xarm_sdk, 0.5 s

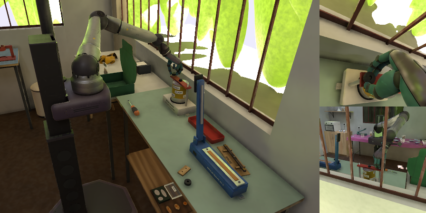R 634 204 203, -1 1 -100, 91 -42 -2, 22, tips 17 28 124, 24 65 125, 6 64 124, -10 41 56, -22 41 51. Base. Camera -115 -1079 803, 39 77 -50, 90 -44 3
arm.set_servo_cartesian([633.6, 204.3, 202.8, -179.0, -0.2, 65.0])
arm.set_gripper_position(191)
arm.move_thumb(17.0, 28.2, 124.2)
arm.move_index(23.8, 65.4, 124.9)
arm.move_middle(6.4, 64.1, 124.4)
arm.move_ring(-10.0, 41.4, 56.4)
arm.move_little(-21.7, 40.9, 51.2)
base.move(0.0, 0.0, 0.0)

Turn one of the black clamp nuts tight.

arm.set_servo_cartesian([634.3, 205.6, 203.2, -180.2, 0.2, -2.3])
arm.set_gripper_position(60)
arm.move_thumb(17.8, 43.7, 119.8)
arm.move_index(22.5, 57.6, 122.8)
arm.move_middle(6.1, 57.6, 122.1)
arm.move_ring(-10.0, 43.2, 55.6)
arm.move_little(-21.3, 40.9, 51.1)
base.move(0.2, 0.1, 0.0)
